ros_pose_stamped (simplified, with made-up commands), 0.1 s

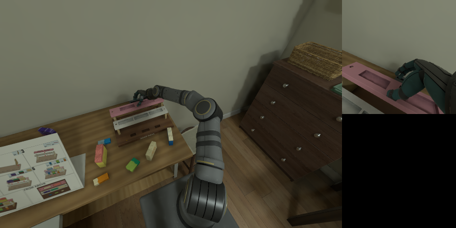R 688 54 135, 13 55 -83, 99 1 16, 41, tips 13 11 105, 20 64 106, 6 65 106. Base. Camera 12 126 735, 61 -28 -74, -41 -91 0
pose: {position: {x: 0.6876, y: 0.0541, z: 0.1352}, orientation: {x: -0.657, y: -0.695, z: -0.253, w: 0.148}}
gripper: {position: 0.0408}
thumb: {thumb_x: 0.0126, thumb_y: 0.0109, thumb_z: 0.1046}
index: {index_x: 0.0198, index_y: 0.0637, index_z: 0.1056}
middle: {middle_x: 0.0055, middle_y: 0.0649, middle_z: 0.1056}
base: {forward: 0.0000, left: 0.0000, turn_left: 0.000}

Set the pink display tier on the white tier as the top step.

pose: {position: {x: 0.6684, y: 0.0406, z: 0.1378}, orientation: {x: -0.675, y: -0.701, z: -0.222, w: 0.058}}
gripper: {position: 0.0346}
thumb: {thumb_x: 0.0126, thumb_y: 0.0119, thumb_z: 0.1046}
index: {index_x: 0.0198, index_y: 0.0607, index_z: 0.1056}
middle: {middle_x: 0.0055, middle_y: 0.0619, middle_z: 0.1056}
base: {forward: 0.0000, left: -0.0002, turn_left: 0.000}
